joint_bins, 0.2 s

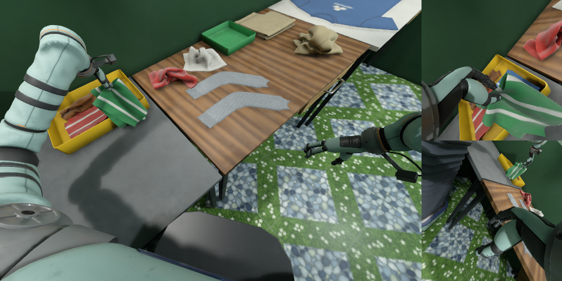R joints 42 79 -38 116 123 -67 -28, 426 -240 842, 0 -1 -100, 15 99 -1, 61, tips 13 3 105, 18 77 106, 4 77 105. L joints 27 66 7 107 81 -126 104, 500 498 933, 1 1 -100, -66 -75 -1, 15, tips 14 -31 105, 19 -43 103, 4 -73 105. Torso joints 186. Base. Head 14 49. Camera 168 20 1287, 48 16 -86, 24 -97 -5

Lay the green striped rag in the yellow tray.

128 128 128 128 128 128 128 194 128 128 128 128 128 128 128 128 128 132 122 129 114 121 134 113 0 128 128 128 128 128 128 128 128 128 128 128 128 128 128 128
